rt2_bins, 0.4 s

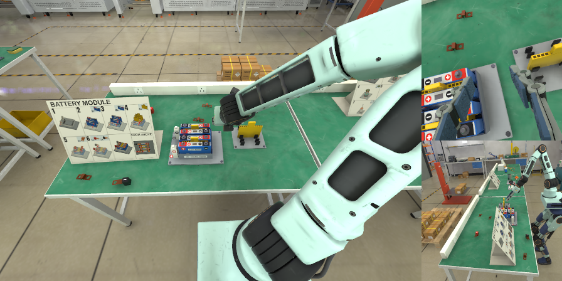R 495 55 988, 62 0 -79, -1 -100 0, 60. Base. Camera -5 132 1489, 62 -3 -78, -4 -100 0

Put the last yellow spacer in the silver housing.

0 151 54 123 128 112 127 144 128 128 128
